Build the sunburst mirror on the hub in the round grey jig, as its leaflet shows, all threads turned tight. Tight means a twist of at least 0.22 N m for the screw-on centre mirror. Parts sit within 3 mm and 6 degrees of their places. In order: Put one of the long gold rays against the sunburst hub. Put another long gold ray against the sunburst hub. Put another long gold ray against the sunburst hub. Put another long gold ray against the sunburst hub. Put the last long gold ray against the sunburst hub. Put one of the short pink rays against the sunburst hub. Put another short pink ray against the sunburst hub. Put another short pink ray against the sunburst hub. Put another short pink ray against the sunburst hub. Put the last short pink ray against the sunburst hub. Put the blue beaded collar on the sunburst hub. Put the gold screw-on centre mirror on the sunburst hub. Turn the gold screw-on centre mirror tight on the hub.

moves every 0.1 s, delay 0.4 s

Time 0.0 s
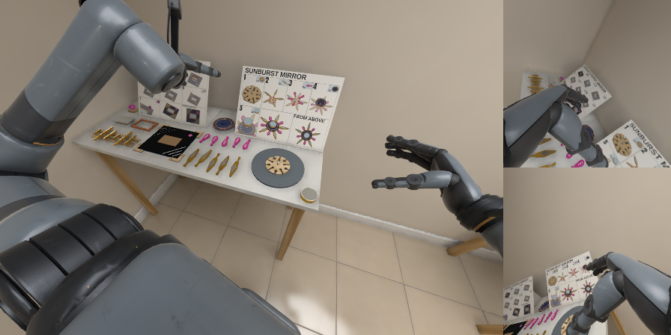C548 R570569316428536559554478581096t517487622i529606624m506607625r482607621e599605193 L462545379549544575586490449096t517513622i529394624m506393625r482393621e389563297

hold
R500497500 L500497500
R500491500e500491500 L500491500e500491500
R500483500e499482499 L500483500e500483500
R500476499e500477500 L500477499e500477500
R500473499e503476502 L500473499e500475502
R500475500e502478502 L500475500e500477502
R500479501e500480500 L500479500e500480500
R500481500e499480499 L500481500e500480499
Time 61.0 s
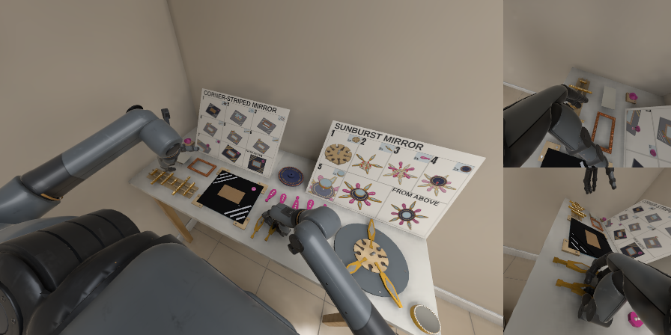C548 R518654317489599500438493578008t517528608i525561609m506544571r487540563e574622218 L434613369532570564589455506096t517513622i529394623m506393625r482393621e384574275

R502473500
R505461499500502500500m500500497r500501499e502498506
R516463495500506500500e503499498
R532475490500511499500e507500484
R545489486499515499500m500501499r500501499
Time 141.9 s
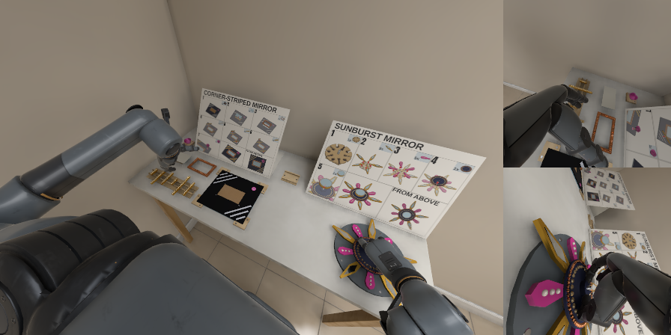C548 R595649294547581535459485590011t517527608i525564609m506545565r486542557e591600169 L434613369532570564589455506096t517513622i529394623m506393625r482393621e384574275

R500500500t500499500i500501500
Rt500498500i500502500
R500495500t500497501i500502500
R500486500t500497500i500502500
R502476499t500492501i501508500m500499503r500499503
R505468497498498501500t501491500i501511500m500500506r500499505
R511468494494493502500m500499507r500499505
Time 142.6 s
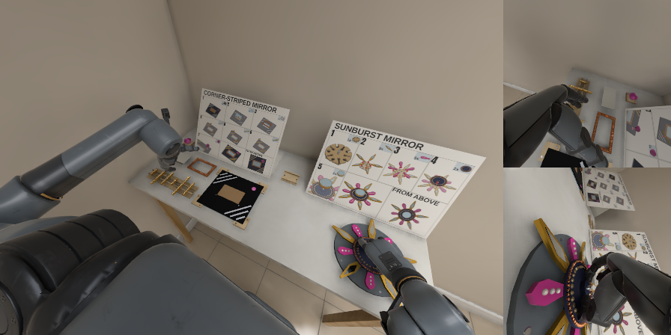C548 R595649294547581535458485590013t517526608i526565609m506545565r487542557e591600169 L434613369532570564589455506096t517513622i529394623m506393625r482393621e384574275

R518479488489487502500t500497499m500500506r500499506
R521491483486484503500m500500504r500499505
R519496482486484504500m500500503
R516498483487485503500
R513498483489486503500
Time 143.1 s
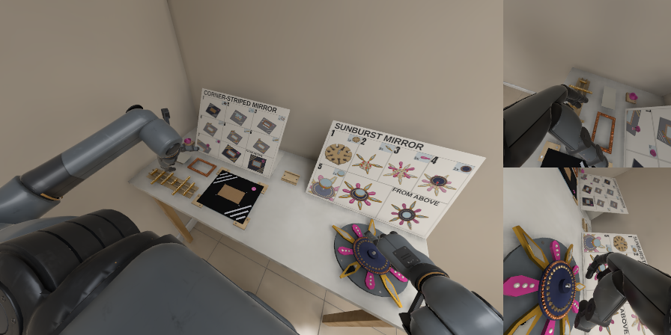C548 R597636292544583534454488588027t517516608i527576610m506544570r487541561e602586168 L435613369532570564589455506096t517513622i529394623m506393625r482393621e384574275

R511499483490487503500
R510500481489484503500e501491505
R509500478487479505500e502503503
R506499476487476507500
R505499474488474508500
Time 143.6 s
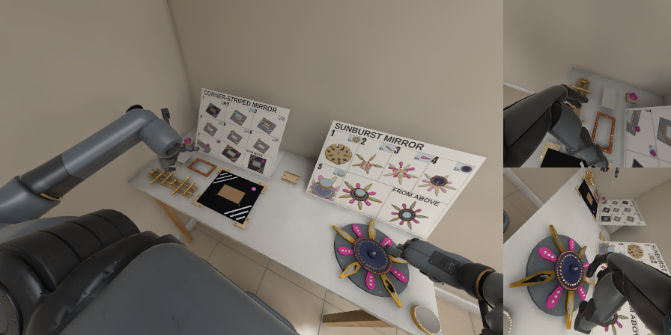C548 R607634282530592524429505571028t517515608i527577609m506544575r487540566e614544176 L434613369532570564589455506096t517513622i529394623m506393625r482393621e384574275

R504500472489474509500
R504501470490474509500
R504503471491477508500
R505506474492480505500
R504511480493486503500
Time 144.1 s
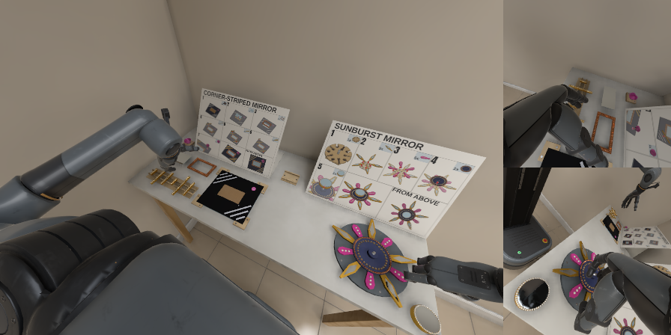C548 R610634270515598514408509539028t517515608i527577609m506544575r487540566e615546178 L434613369532570564589455506096t517513622i529394623m506393625r482393621e384574275

R502515490495493502500
R501515496
R500509498499499500500
R500503499
R500501500
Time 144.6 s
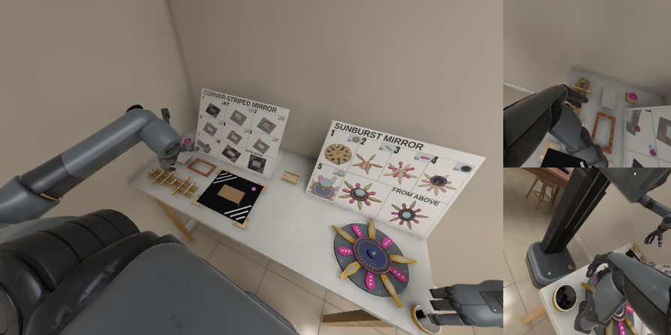C548 R612637255500600502400500499028t517515608i527577609m506544575r487540566e617554181 L434613369532570564589455506096t517513622i529394623m506393625r482393621e384574275

hold
hold
hold
Rt500499503i500503505m500500504
Rt500492511i501512512m500502520
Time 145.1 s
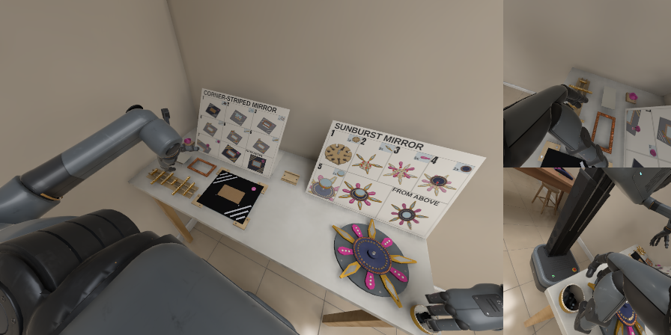C548 R612640254499600500400499497028t517515608i527577609m506544575r487540566e617555182 L434613369532570564589455506096t517513622i529394623m506393625r482393621e384574275

Rt500481515i502522514m500523541
Rt500475510i502524508m500555544
Ri501515502m500554529
Rt501490500m500542509
Ri500501500m500519500
Rt500498500
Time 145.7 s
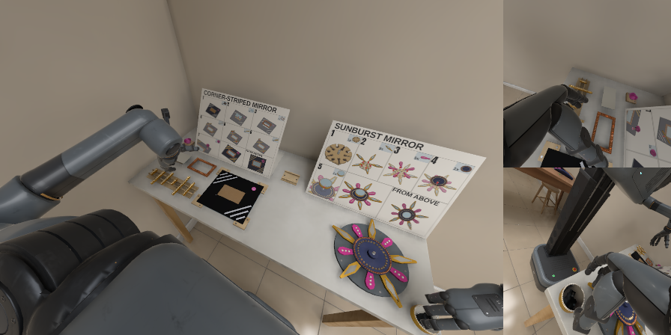C548 R612640254499600500400499497055t517503621i528596624m506553606r487540566e617556182 L434613369532570564589455506096t517513622i529394623m506393625r482393621e384574275

hold
Rt500502501i500497501m500497500
R500503499t500508502i499492501m500491500
R499507499t500511502i499488501m500488500
R499511498500500499500t500508501m500489500
R499514498t500505500m500495500
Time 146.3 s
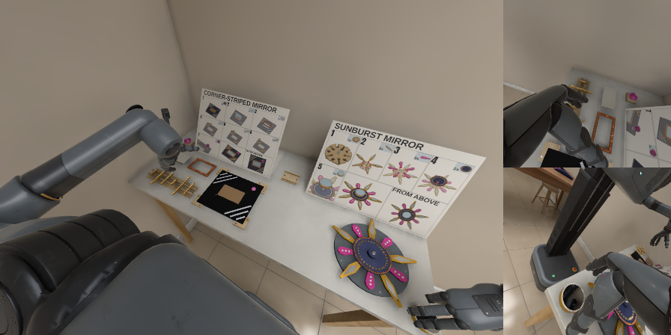C548 R612640254499600500400499497096t517487622i529605624m506606625r487540566e617556182 L434613369532570564589455506096t517513622i529394623m506393625r482393621e384574275

R500515499t500503500i500501499m500497500
R500514500t500503500i500500499
R500512500m500498500
R500510500t499500500m500499500
R500507500t499502500i500499500m500498500
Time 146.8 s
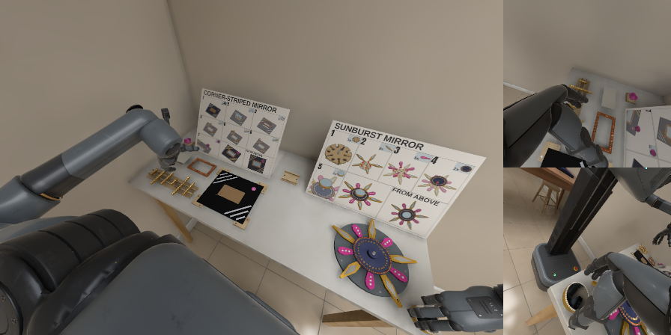C548 R611645254500600500400500497077t517499624i528592625m506593625r487540566e617559182 L434613369532570564589455506096t517513622i529394623m506393625r482393621e384574275

R500504500t500501500i500500501m500501500
Rm500501500
hold
hold
Rt500501500m500497500
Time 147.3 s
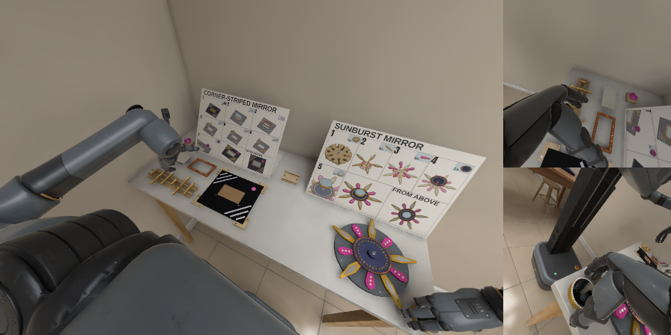C548 R611651254500600500400500497074t517501624i528592624m506591625r487540566e617562183 L434613369532570564589455506096t517513622i529394623m506393625r482393621e384574275

Rt500503500i500498500m500495500
hold
Rt500503500m500495500
Rt500503500i500498500m500495500
Rt500503500m500495500
Rt500503500m500495500
Rt500503500i500498500m500495500
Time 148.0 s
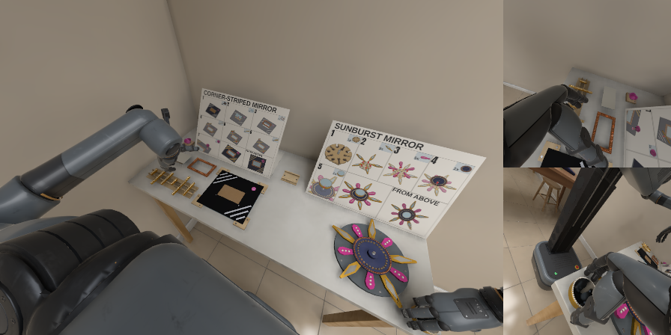C548 R611651254500600500400500497069t517504624i528591625m506588625r487540566e617562183 L434613369532570564589455506096t517513622i529394623m506393625r482393621e384574275

Rt500503500m500495500
Rt500503500m500495500
Rt499499500i500498500m500499500
hold
hold
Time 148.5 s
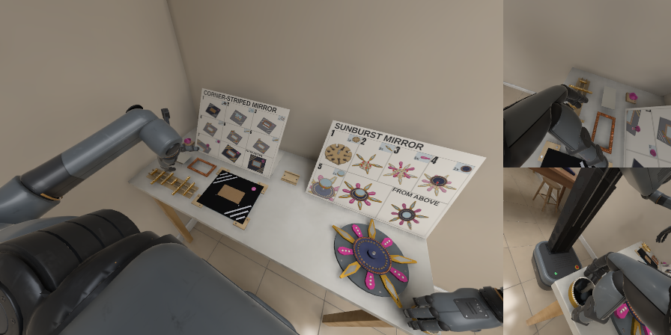C548 R611651254500600500400500497060t517508624i527588625m506581625r487540566e617562183 L434613369532570564589455506096t517513622i529394623m506393625r482393621e384574275

Rt500499500i500498500
hold
Ri500498500
Rt500499500i500498500
Ri500497500
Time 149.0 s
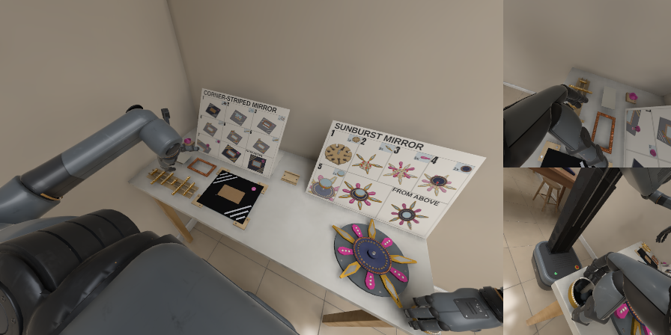C548 R611651254500600500400500497058t517507624i527585625m506579625r487540566e617562183 L434613369532570564589455506096t517513622i529394623m506393625r482393621e384574275

hold
Ri500496500
Rt500499500
Ri500496500
Ri500495500
Rt500499500i499494500
Ri499493500
Rt500504500i500498499m500497499
Rt501511500i500497499m500495499r500500498
Rt501518499i500494498m500492498r500500497
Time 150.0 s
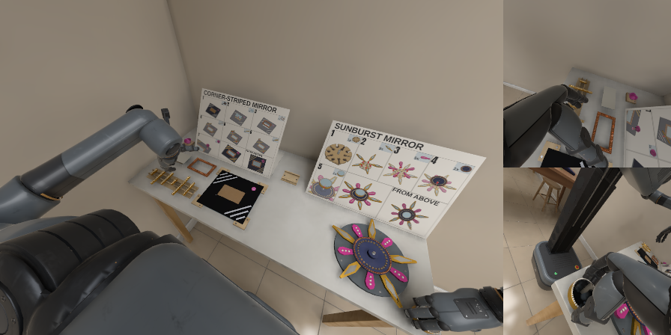C548 R611651254500600500400500497056t516505624i526576625m506579625r487540566e617562183 L434613369532570564589455506096t517513622i529394623m506393625r482393621e384574275

hold
Rt501516499i499489498m500492498r500500497
Rr500500497
hold
Rt501516499r500500497
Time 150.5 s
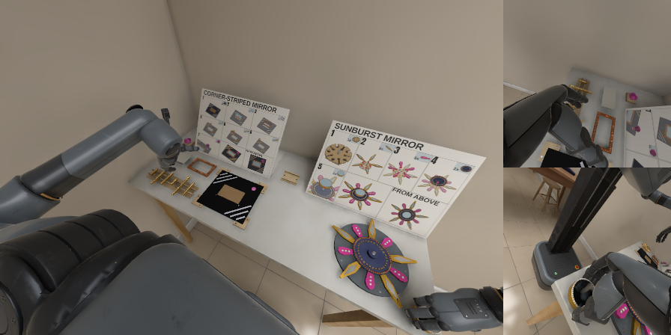C548 R611651254500600500400500497051t516508624i526576625m506576624r487540564e617562183 L434613369532570564589455506096t517513622i529394623m506393625r482393621e384574275

R500498500
R500490500
R500480500r500501498
R499468501500499500500
R497460504500497500500
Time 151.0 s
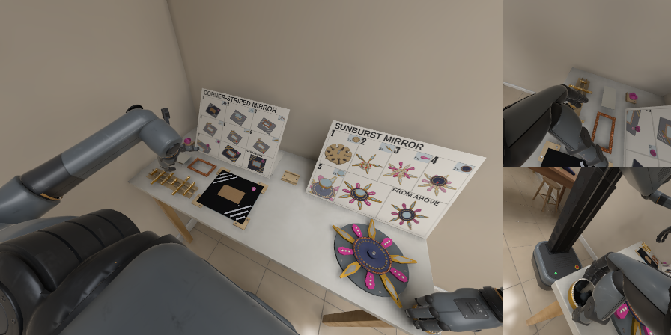C548 R611651254500600500400500497051t516507624i526575625m506575624r487540560e617562183 L434613369532570564589455506096t517513622i529394623m506393625r482393621e384574275

R492469514500490500500r500501499
R487483526499482501500e508518525
R484493533499478501500
R483497535500477500500
R483499534500477500500
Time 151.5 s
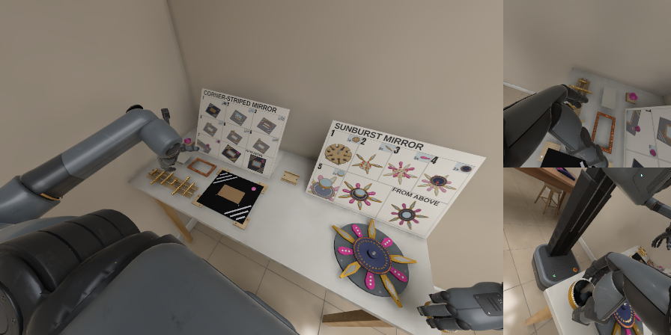C548 R611636255501600501400501493051t516507624i526575625m506575624r487541558e617555181 L434613369532570564589455506096t517513622i529394623m506393625r482393621e384574275

R482499534500477500500
R482499535500477499500
R482499534500477499500e497507547
R483500532500478500500e496497547
R486502528500481500500e495492543
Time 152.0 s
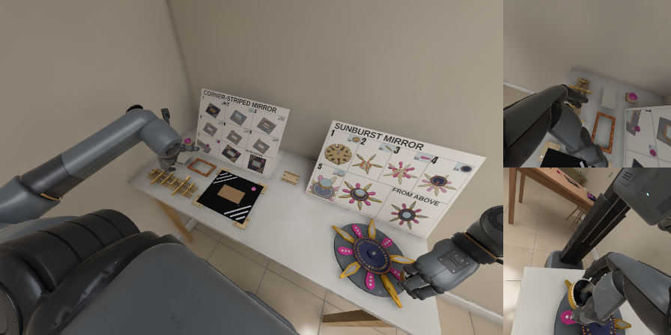C548 R602633273499600500412499453051t516507624i526575625m506575624r487542557e620568199 L434613369531571564589455506096t517513622i529394623m506393625r482393621e384574275

R491509517501488500500e496495527
R496513507501495500500
R499510501
R501505500
hold
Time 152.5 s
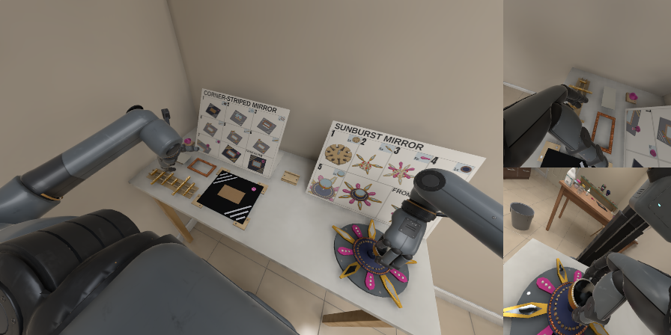C548 R593634290500600499437499423051t516507624i526575625m506575624r487542557e618571225 L434614369531571564589455506096t517513622i529394623m506393625r482393621e384574275

hold
hold
hold
R500500500
R499502500
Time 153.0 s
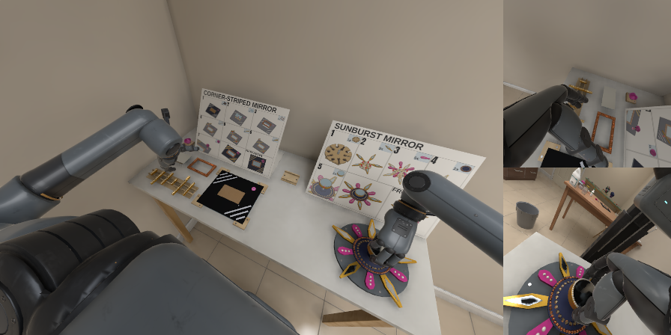C548 R593638291500600500438500421051t516507624i526575625m506575624r487542557e617572228 L434613369532570564589455506096t517513622i529394623m506393625r482393621e384574275

R499504500
R499505500
R499506500
R499506500
R499505500
R500504500
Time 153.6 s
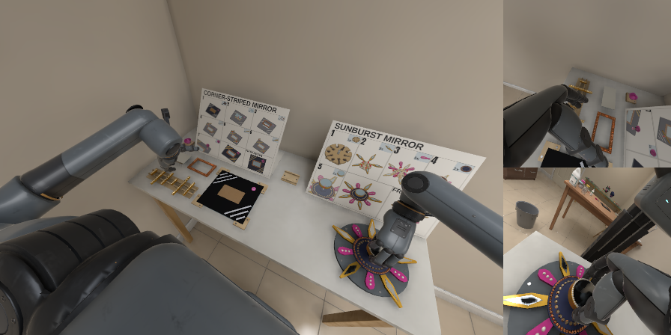C548 R593639291500600500438500421051t516507624i526575625m506575624r487542557e617573228 L434613369532570564589455506096t517513622i529394623m506393625r482393621e384574275

R500503500
R500502500t502517499i499491499r500501499
R500502500
R500503500
R500500500
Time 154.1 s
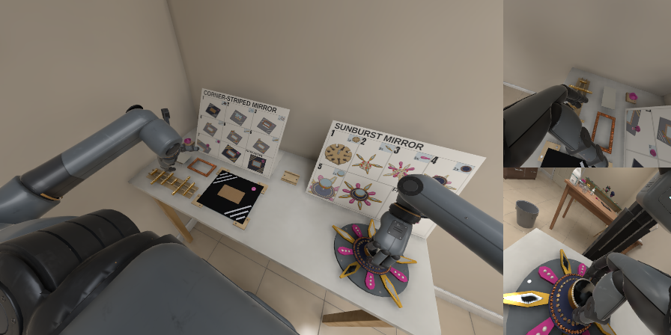C548 R592642291500600500438500421051t516507624i526575625m506575624r487542557e617574229 L434613369532570564589455506096t517513622i529394623m506393625r482393621e384574275

hold
hold
hold
hold
hold
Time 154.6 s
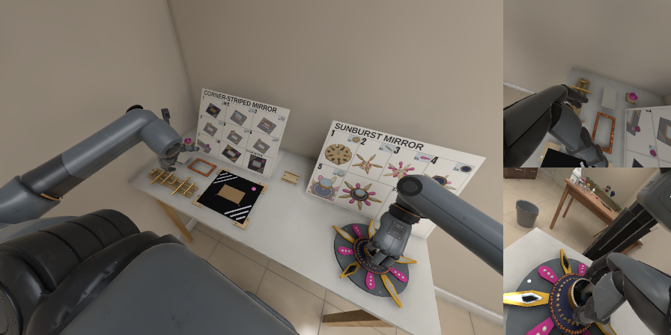C548 R592642291500600500438500421051t517508624i526575625m506575624r486543556e617574229 L435613369532570564589455506096t517513622i529394623m506393625r482393621e384574275

hold
R500499500
R500498500
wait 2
R501501500
R501502500
R500502500
R500502500
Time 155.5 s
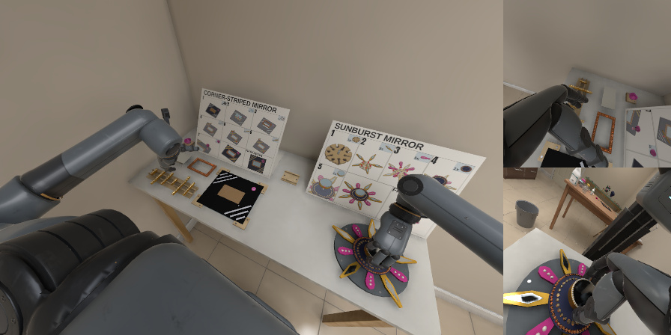C548 R592641291500600500438500421051t517508624i526575625m506575624r486543556e617574229 L434613369532570564589455506096t517513622i529394623m506393625r482393621e384574275

R500502499
R499502499
hold
R500500500
hold
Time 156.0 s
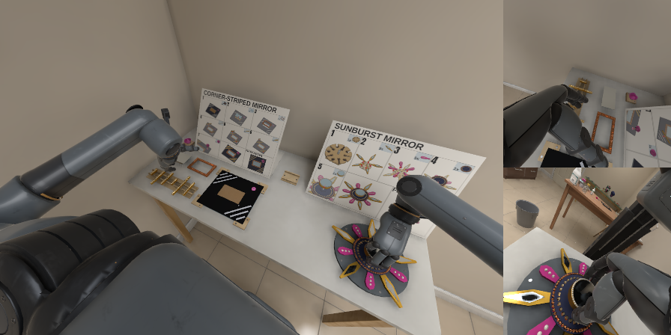C548 R592642291500600500438500421051t517507624i526575625m506575624r486543556e616574229 L434613369532570564589455506096t517513622i529394623m506393625r482393621e384574275

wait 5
Rt501516499
hold
Rt501515499m500494499
R500501500500502500500i500492499
R500501500500507500500
R500501499500514500500
R500501499500527500500
R500501499500541500500
R500501499500549500500
R501501499500551501500
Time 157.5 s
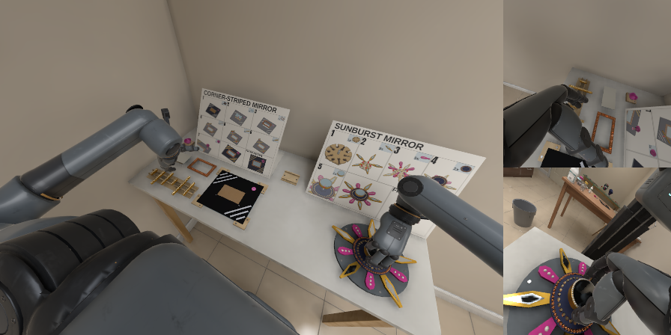C548 R592642291500600500433500426051t516507624i526575625m506575624r486543556e617574227 L434613369532570564589455506096t517513622i529394623m506393625r482393621e384574275

R501501498500551501500t503514500
R501501498500552500500
R501502498500552500500
R501502498500551500500
R501502497499550500500t505513499
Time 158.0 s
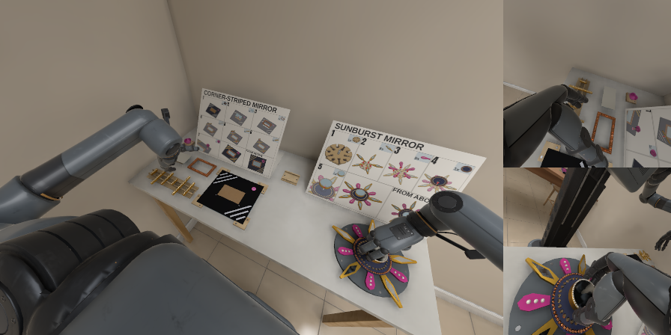C548 R592643291500600500400500498051t515507623i526574625m506575624r486543556e620573208 L434613369532570564589455506096t517513622i529394623m506393625r482393621e384574275

R500502497500546501500
R499503497500543501500
R498503497499543501500
R498503498499545500500
R497503498500548500500
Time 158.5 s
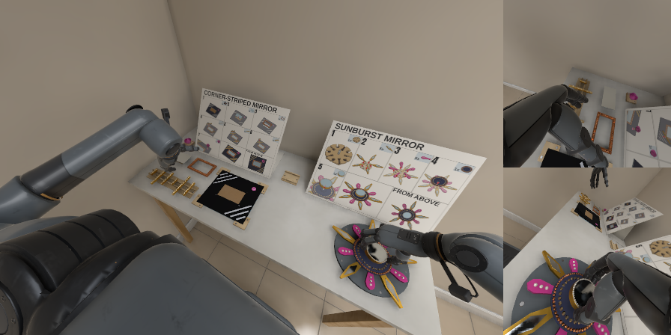C548 R592642292501600499434501575051t515509624i526576625m506577624r486543556e619567192 L435613369532570564589455506096t517513622i529394623m506393625r482393621e384574275

R497502498500551500500
R498502498499552501500
R498503499499552501500
R498503499500552500500
R498502499500551500500
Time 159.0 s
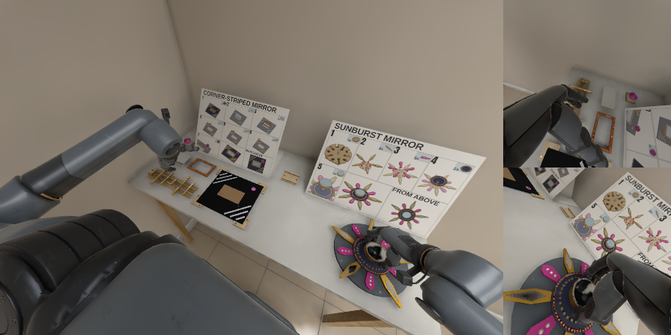C548 R592643293499600500521500598051t516509623i526576625m506577624r486543556e610584183 L434613369532571563589455506096t517513622i529394623m506393625r482393621e384574275

R498502500499542501500 L499500500
R497502501499532501500
R497502501499518500500
R497502501499506500500
hold
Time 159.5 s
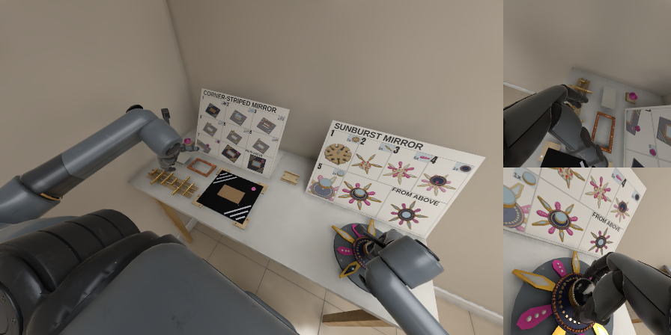C548 R593642293498600503592501540051t517509623i526576625m506577624r486543556e596609197 L434613369531570564589455506096t517513622i529394623m506393625r482393621e384574275

hold
R500500500500500500500
hold
R499500501
hold
R500500500500500500500
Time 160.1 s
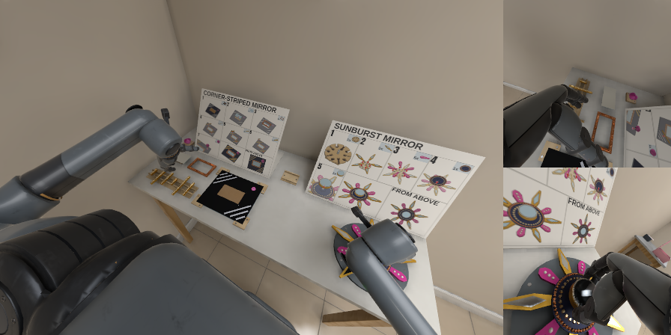C548 R593642293499600502598500518051t517509623i526576625m506577624r486543556e593612202 L434613369531570564589455506096t517513622i529394623m506393625r482393621e384574275

hold
hold
hold
R500500500t501513500
hold
hold
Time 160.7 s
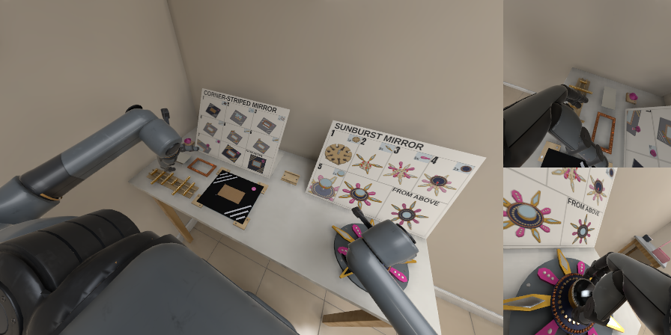C548 R594642293500600502598500518051t518508623i526575625m506576624r486543556e593612201 L434613369532570564589455506096t517513622i529394623m506393625r482393621e384574275

hold
R498501501500500501500t500511500i500493499m500494499
R496502501500498501500t500504500i500497500m500498500
R496502501500494501500t500499500i500501500m500501500
R497502501499486501500t501498500i500501500
R497502501499470500500t501497500i500501500m500501500
R498501500500455499500t500497500i500501500m500501500e527466463
R499500498501447500500t500495500i500505500m500505500r500500501
R499499498500446500500i501512499m500509500r500499505
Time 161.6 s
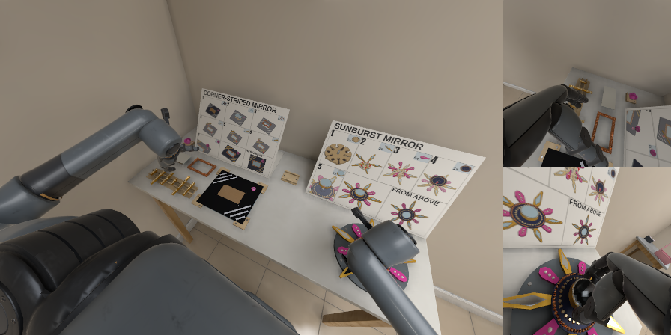C548 R593643293499600502597501524054t517508624i526577626m506578625r486543556e594610200 L434613369531570564589455506096t517513622i529394623m506393625r482393621e384574275

R499498499500446500500t500499500i501511499m500510500r500497506e527446478
R499498500501446500500t500503500i501505499m500505500r500498507
R500498500501450501500t499504500i500499500m500501500r500499505
R502498500501454501500m500498500r500500504
R503498500501457501500
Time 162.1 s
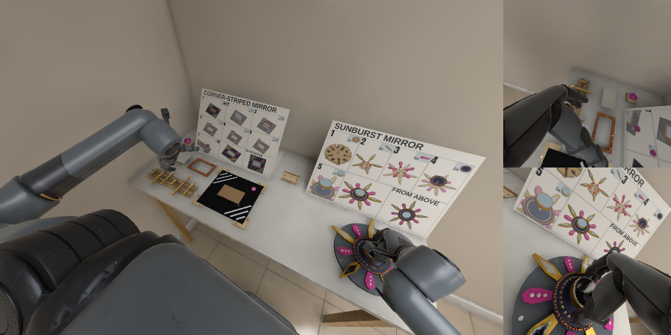C548 R592643293499600500553501585064t517503624i527583625m506583625r486543558e606594185 L434613369532570564589455506096t517513622i529394623m506393625r482393621e384574275

R502499500501460500500t500501500
R501499500500459500500r500500501
R500499500500456501500
R500498501501454501500
R500498501501450501500
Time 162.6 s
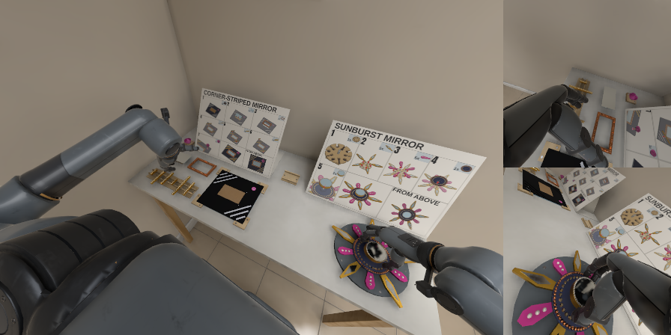C548 R593643293499600499465501594065t517506624i527587625m506587625r487540566e617567187 L434613369531570564589455506096t517513622i529394623m506393625r482393621e384574275

R500499500500447501500
R500499501500447500500
R500499501500446500500
R499500500499446500500e493504546
R499500500500449499500
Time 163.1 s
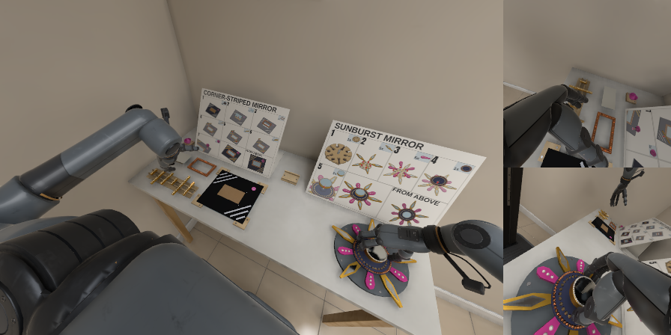C548 R593643292500600500407500537064t517506624i527587625m506587625r487540567e620570202 L434613369531570564589455506096t517513622i529394623m506393625r482393621e384574275

R500499501500459499500
R500499500499471500500
R501500500500483500500
R501501500500493499500
R500500500
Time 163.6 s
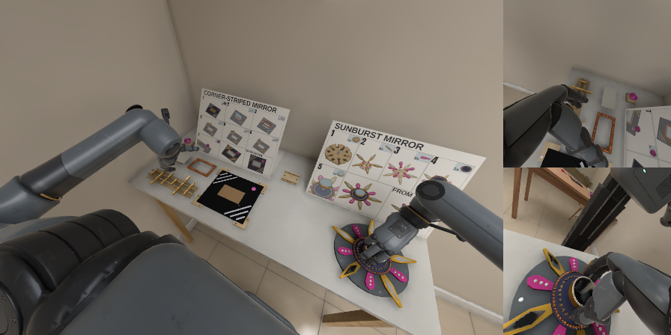C548 R593643292499600500418499442064t517506624i527587625m506587625r487540567e617575225 L434613369531571564589455506096t517513622i529394623m506393625r482393621e384574274

hold
hold
Rt500503500i500497500m500497500
Rt500505500i500496500m500495500
Ri500496500m500495500
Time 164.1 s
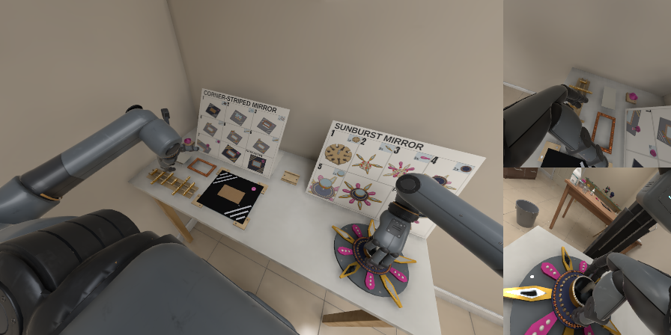C548 R593643293499600500438499421064t517506624i527587625m506587625r487540567e616575230 L434613369532570564589455506096t517513622i529394623m506393625r482393621e384574275

R500500500500501500500t500505500i500496500m500495500
R500500500500503500500t500504500i500495500m500495500
R500500500500510500500t500499500i500499500m500500499
R500500500500520500500t501504500i500499500m500498500r500500499
R500501500500534500500t501510499i500497499m500496499r500500497
R500501499500545500500t501514499i500494500m500493499
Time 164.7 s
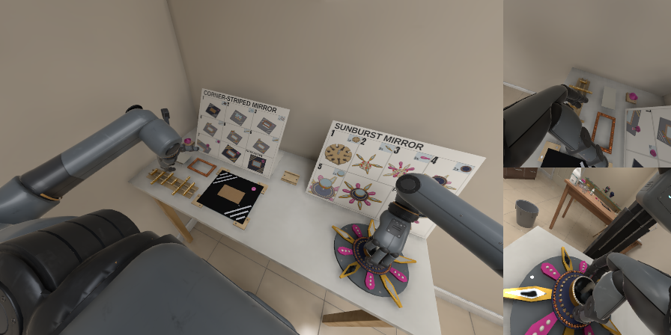C548 R593643293499600500438499422055t517511624i527583625m506582625r487540567e616575230 L434613369532570564589455506096t517513622i529394623m506393625r482393621e384574275

R500501499500550501500r500500497
R500501499500551501500t502514499i499492500m500493499r500500497
R499502499499552500500r500500497
R499502499499552500500r500500497
R499502499500551500500r500500497
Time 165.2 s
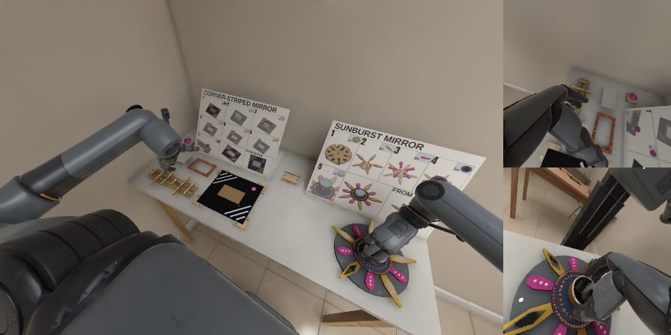C548 R593643293500600500408500460052t516513623i527582625m506580624r487540564e618576221 L434613369532571564589455506096t517513622i529394623m506393625r482393621e384574274

R499502499500551500500
R499502499500548500500m500495499r500501497
R499502499500544501500
R498502499500543501500
R498502500499544500500r500501499
